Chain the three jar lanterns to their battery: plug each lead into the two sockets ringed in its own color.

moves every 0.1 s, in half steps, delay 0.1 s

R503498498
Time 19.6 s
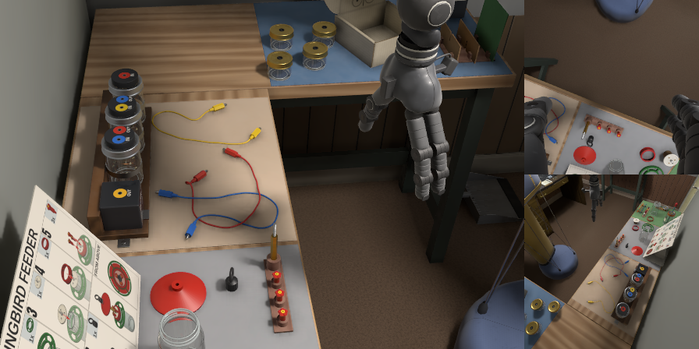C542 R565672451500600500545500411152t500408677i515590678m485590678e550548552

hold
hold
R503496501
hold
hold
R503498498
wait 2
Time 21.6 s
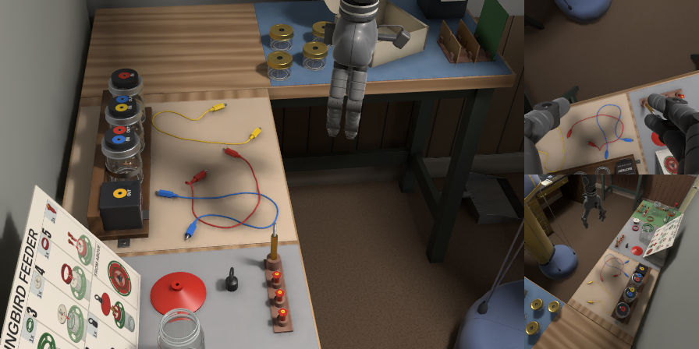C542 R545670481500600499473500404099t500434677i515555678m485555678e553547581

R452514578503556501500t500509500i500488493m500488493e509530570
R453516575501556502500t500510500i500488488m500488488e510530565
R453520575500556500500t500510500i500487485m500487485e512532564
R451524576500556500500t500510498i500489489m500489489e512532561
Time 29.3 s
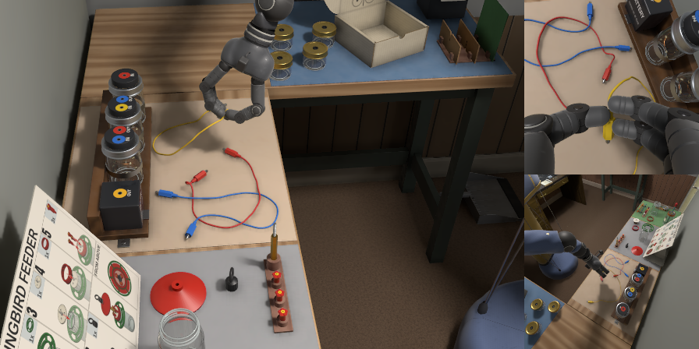C542 R488711526457586472413468536000t500487659i515505660m485512660e572592639

R433466420449522535500m500494497e504546500
R431474418448530533500i500496498e493560481
R430478416445536533500t500506496e479568459
R430486416443544534500e467584433
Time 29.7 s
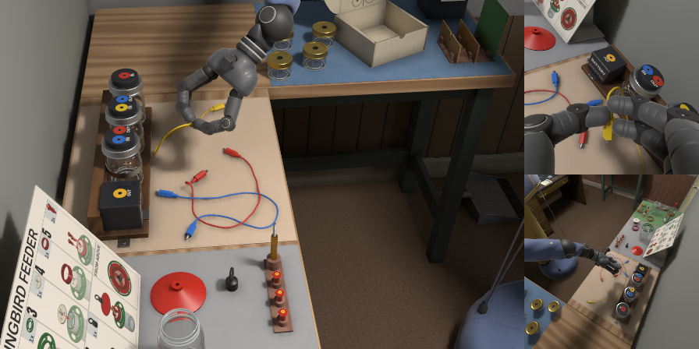C542 R472704509433560457430467563000t500487659i515504660m485512660e572600638

R434490419444548535500e460600407
R440496427452546533500e461608390
R448502436458542531500e461604375
R451506441464540530500e467606362
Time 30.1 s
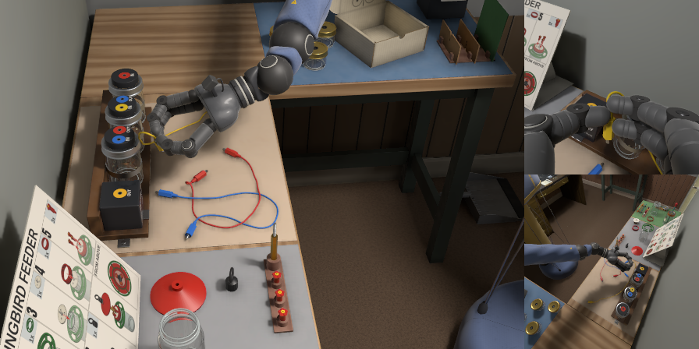C542 R457701494411529466460483590000t500487659i515504660m485512660e565617621

R451510441469536529500e482620355
R451516446474532526500e501628360
R462522458481522519500e511612387
R473520472490514514500e516584417
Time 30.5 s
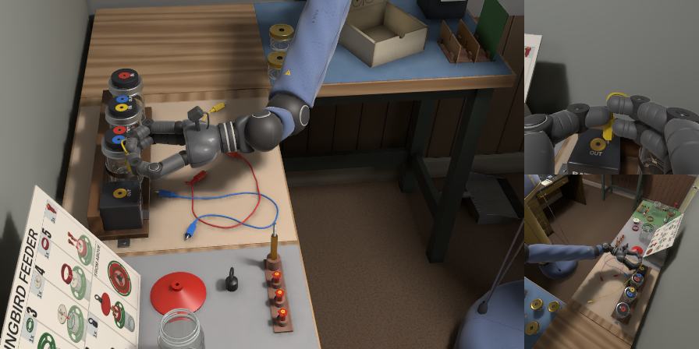C542 R446704482402508485484498599000t500487659i515504660m485512660e561639595

R481514486495508508500e515556448
R489510490e513538468
Re508524483
hold
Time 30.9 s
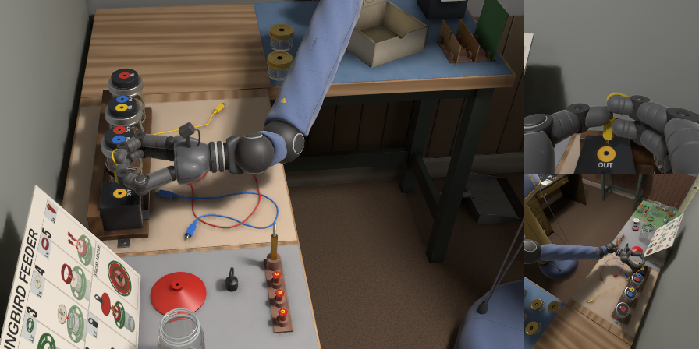C542 R442707480401504489489501599000t500487659i515504660m485512660e563651584

hold
hold
hold
R503500498
R502504499e510522494
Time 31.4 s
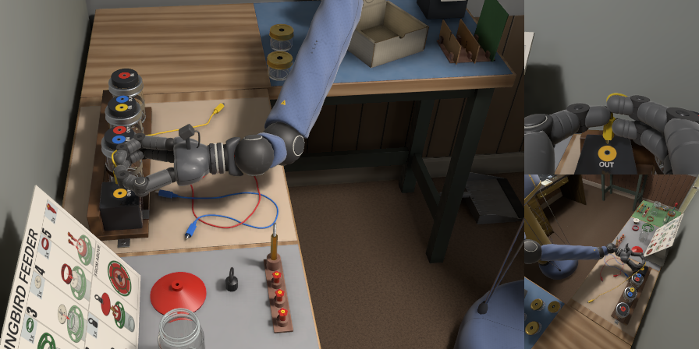C542 R441707479401504489489501599000t500487659i515504660m485512660e564652583

R501506497e515530493
R502508499e513526494
R502506499e512524493
R503508501e514526491
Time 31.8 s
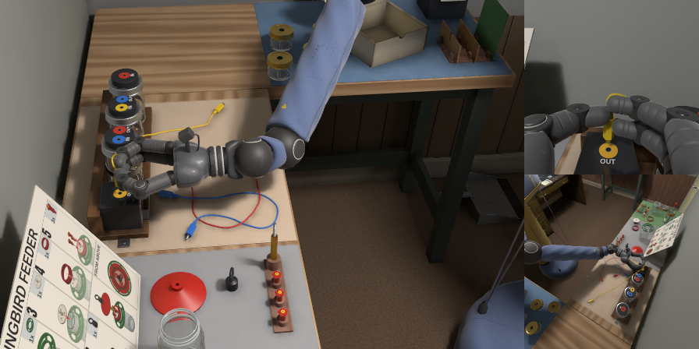C542 R441709479401504489489501599000t500487659i515504660m485512660e566656583

R503510501e514526491
R502506499e512524493
R504508500
R504508500
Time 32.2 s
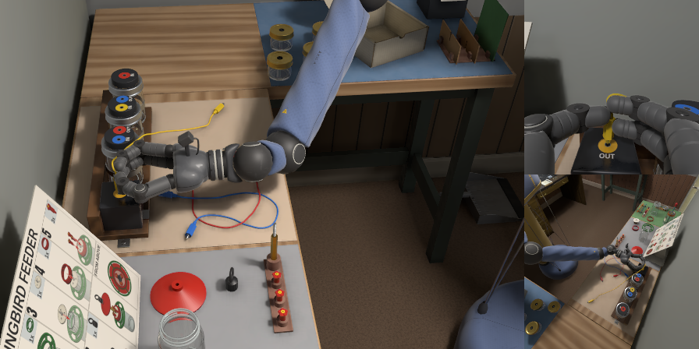C542 R441712479401504489489501599000t500487659i515503659m485512660e568660582

R503508498
R503510498
R506512498
R506514498
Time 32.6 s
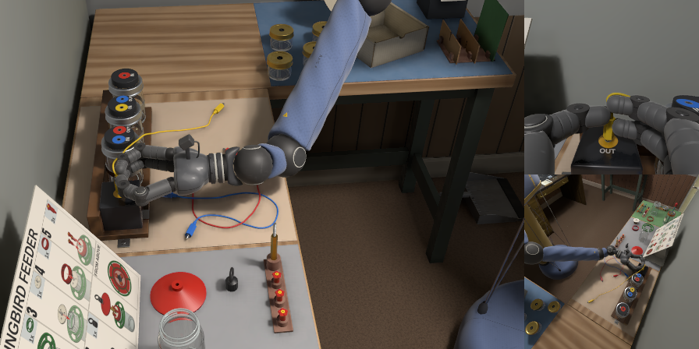C542 R441713479401503489489501599000t500487659i515503659m485512660e569662581

R506518498
R507522500
R507518500
R507522500503500501500
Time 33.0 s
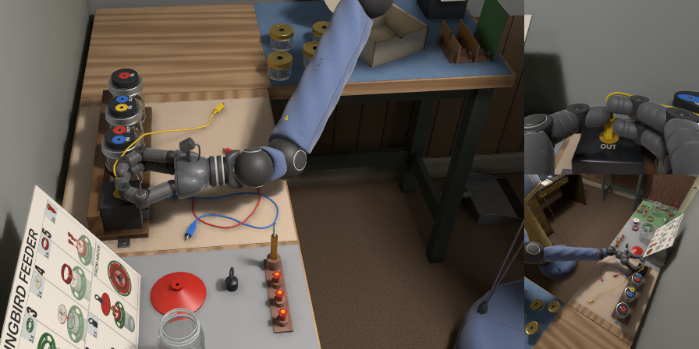C542 R441715479401503489489501599000t500487659i515503659m485512661e570663580

R502498499500500500500
R503498501502500499500
R503498501
hold
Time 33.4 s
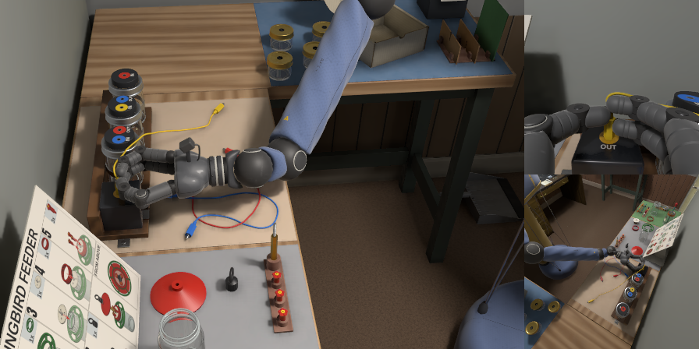C542 R441715479401503489489501599000t500487659i515503659m485512660e570664580

hold
hold
R506496501502500499500t500506497
R508496502t500501498i500504499m500499498
Rt500493500i500514500m500506499
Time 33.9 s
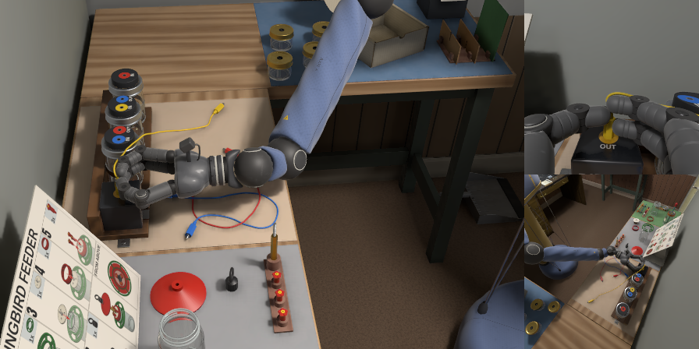C542 R441715479401504489489500599000t500487659i515503659m485512660e570663581

R510496501t500490500i500518501m500510500
R519494500t500489500i500515501m500511500
R529490501i500509501m500507501
R540486503503498501500t500498500m500503500e501494521
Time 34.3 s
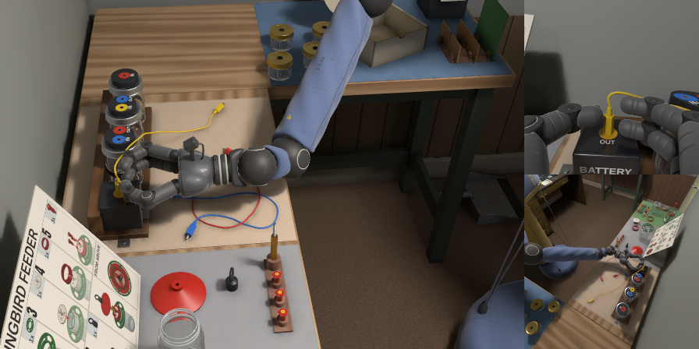C542 R444714480401504489489500599022t500477659i515520660m485521660e570663582

R550482504506496498500e498484534
R552478507520488494500e496466562
R551480510537478491500e499452588
R543482515554466487500e507442612
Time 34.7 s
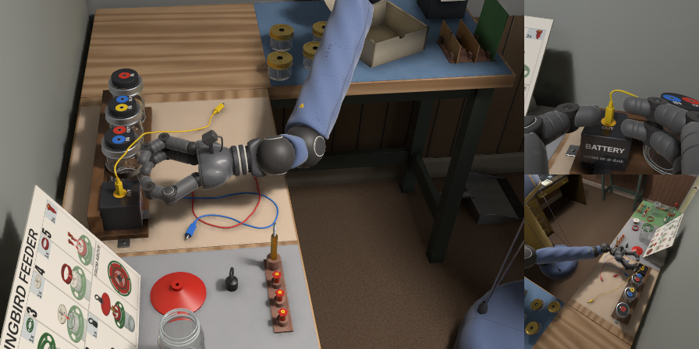C542 R454711481402508484483490598024t500476659i515522660m485523660e570659591

R535486514567456486500
R527486516574448486500
R523492518580444487500
R523498521583440490500e485386566
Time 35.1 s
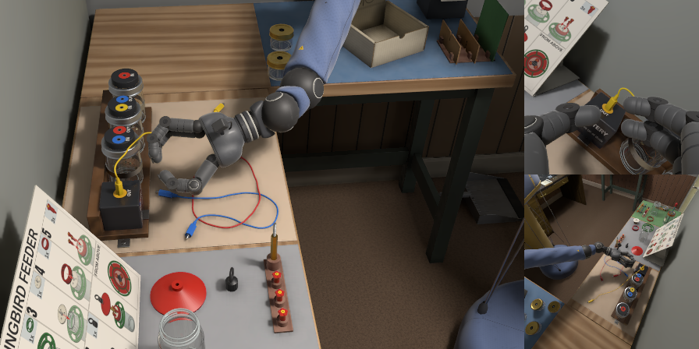C542 R460710483412529464453450573024t500476659i515523660m485523660e570644613

R522500524587434492500e479388542
R519504526588432494500e475398516
R516508525588430494500e469412489
R513512525587430492500e459416462
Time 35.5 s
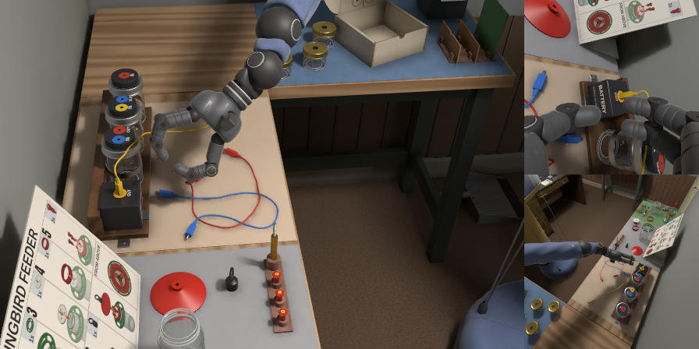C542 R465712487432558454433426504024t500476659i515523660m485523660e566622622

R512516523586430490500e450422432
R508520521583428485500e443428403
R503524517579430479500
R500526514570436472500
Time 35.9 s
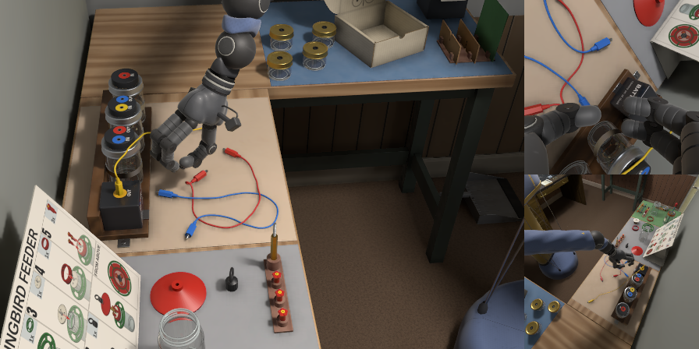C542 R467718493458585469447449432024t500476659i515523660m485523660e557606611

R498528511556444469500
R498532511545452467500
R494536509536458468500
R492538505527464468500
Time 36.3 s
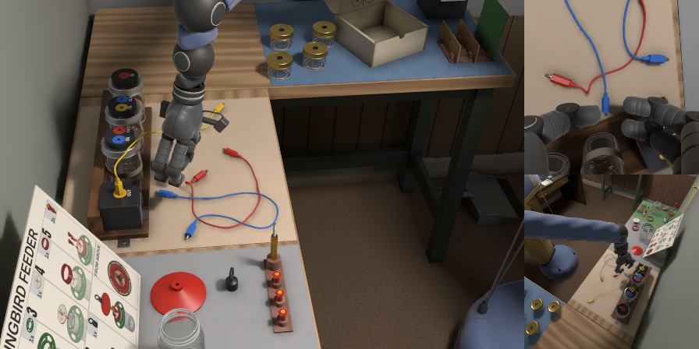C542 R467726496486599491475488404024t500476659i515523660m485523660e548599583

R492530503517478478500
R496520500509490487500
R499508503504496495500
R503500501
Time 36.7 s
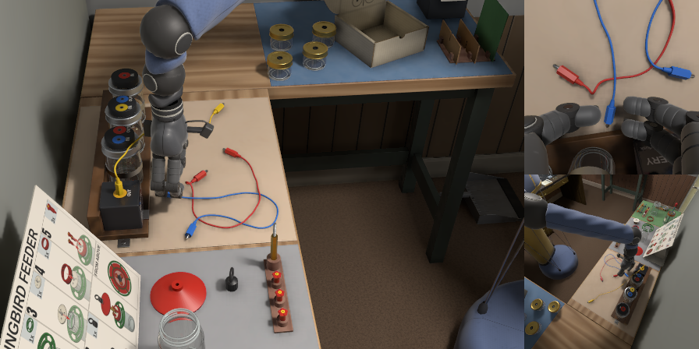C542 R465733497501600500489500401024t500476659i515523660m485523660e546602560

hold
hold
R502504499t500503500i500497500m500498500
R502514499t500503499i500499499m500499499
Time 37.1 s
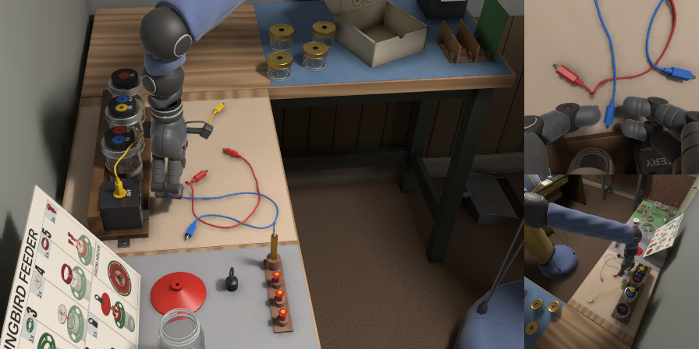C542 R465733497501600500489500401024t500476659i515523660m485523660e546603558

R502522499t500505498i500497499m500497499
R500526500499498503500t500501500i500499500m500499500
R500526500t500502499i500498499m500498499
R503522501t500503499i500496499m500497499
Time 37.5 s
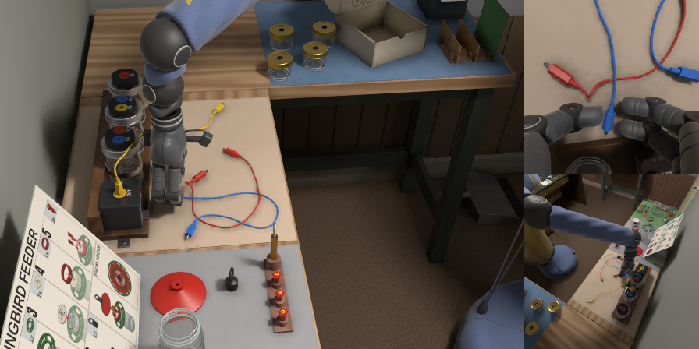C542 R465739497500600500490500401018t500480658i515520660m485521659e546606556

R504516500t500499501i500500501m500499501
R503508501i500501501
Rm500501501
hold
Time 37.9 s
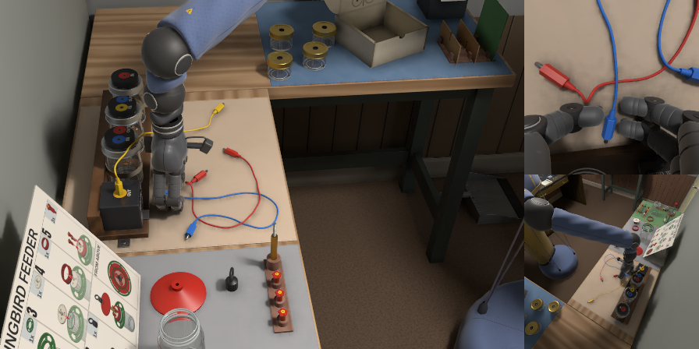C542 R465742497500600500490500401017t500480658i515519660m485520660e546609555

R504496500
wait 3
Rt500506500i500495500m500495500
hold
Ri500495500m500495500
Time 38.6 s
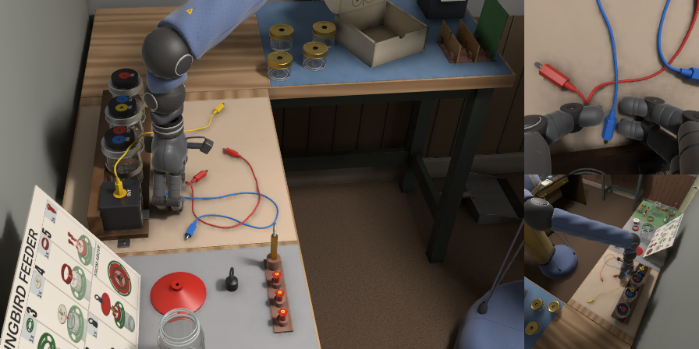C542 R465742497500600500490500401014t500482659i515518660m485518660e546609555

Rt500503500i500495500m500495500
Rt500503500i500495500m500495500
Rt500498500i500495500m500501500
R503498501i500495500m500501499
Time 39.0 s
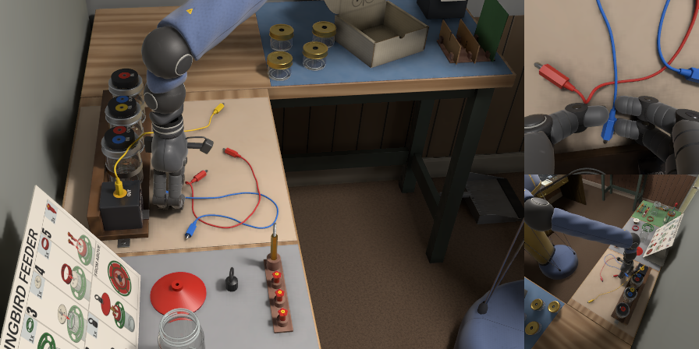C542 R465742497500600500490500401005t500485659i515512660m485514661e546609555

R503500501i500495499
Ri500495500
Ri500495500
Ri500495500
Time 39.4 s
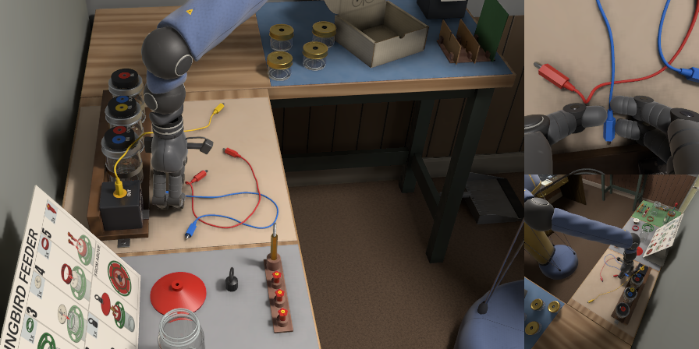C542 R465743497500600500490500401005t500483659i515507660m485515660e546609555

Rt500503499i500499499m500499500
Rt500505498i500499498m500497499
hold
R503498498i500499499
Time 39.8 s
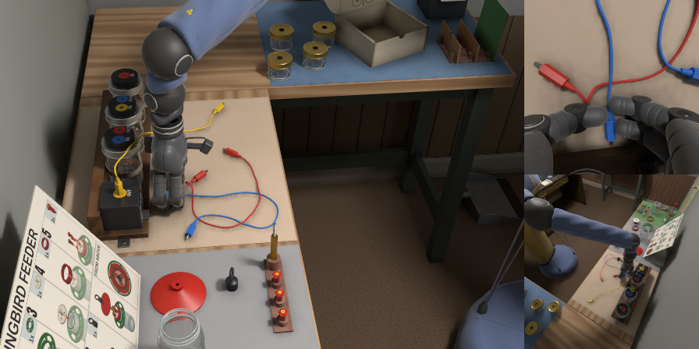C542 R465743497500600500490500401003t500485658i515505659m485515660e546609555

hold
R504498500t500502499
hold
hold
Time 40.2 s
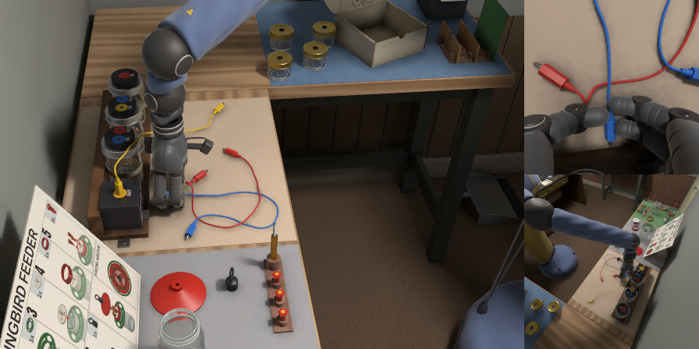C542 R465743497500600500490500401002t500485658i515505659m485515660e546609555

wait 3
R504494500
R504486500
R504470500499504503500
R506454501497508507500t500503499
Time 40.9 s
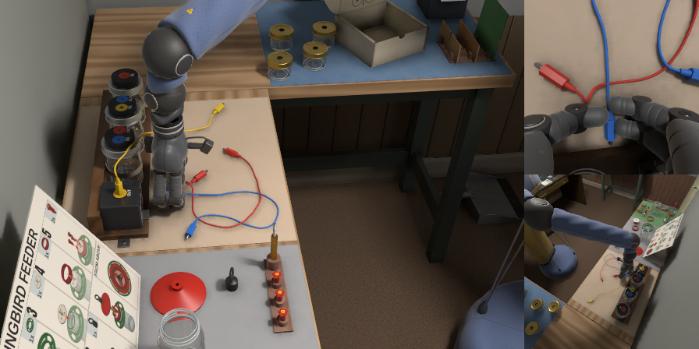C542 R465742497500600500490500401002t500485658i515505659m485514660e546609556

R507438503490520514500e498468575
R509428504481534519500e505468613
R511428507472544523500e518478640
R510432505467550526500i500498499m500497499
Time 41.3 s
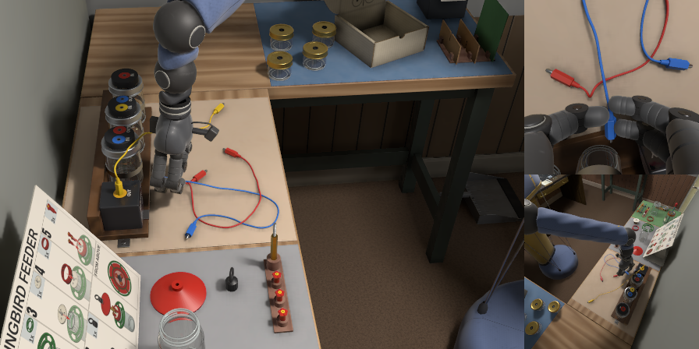C542 R465731497490599494476492403002t500486658i515506659m485514659e546601573

R508436505461554525500t500504498i500497499m500496499
R505436504452558521500t500505498i500496499
R500430507442564520500t500506497i500496498m500495498
R496430509432568517500i500496498e561538630
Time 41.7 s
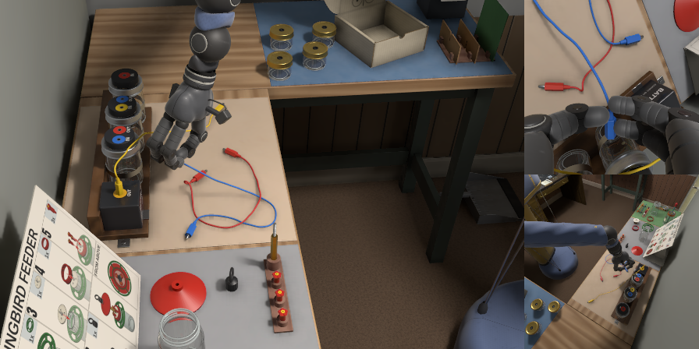C542 R466717498467591476445461426001t500486658i515505659m485513660e554602603

R490430511423568513500i500496498e564538620
R483434511417566510500m500495498e562548598
R478438509413564505500t500506497i500496498e556550578
R470444509409560503500
